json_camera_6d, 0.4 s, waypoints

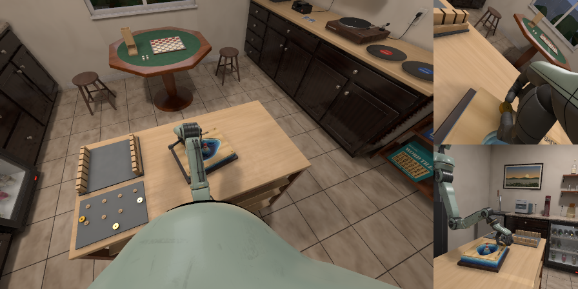R -186 -9 920, 1 55 84, -51 -72 47, 8, tips 18 37 128, 24 74 130, 8 54 76, -14 52 67. Base. Camera 796, 0 -59 -81
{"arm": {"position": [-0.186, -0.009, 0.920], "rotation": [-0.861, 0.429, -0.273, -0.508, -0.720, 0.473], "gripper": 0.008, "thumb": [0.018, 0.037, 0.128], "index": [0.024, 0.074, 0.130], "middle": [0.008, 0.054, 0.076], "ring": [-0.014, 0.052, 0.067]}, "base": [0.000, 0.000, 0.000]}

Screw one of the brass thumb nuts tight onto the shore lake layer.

{"arm": {"position": [-0.186, -0.009, 0.918], "rotation": [-0.857, 0.435, -0.277, -0.515, -0.716, 0.471], "gripper": 0.009, "thumb": [0.018, 0.036, 0.128], "index": [0.024, 0.075, 0.130], "middle": [0.008, 0.053, 0.076], "ring": [-0.014, 0.051, 0.068]}, "base": [0.000, 0.000, 0.000]}
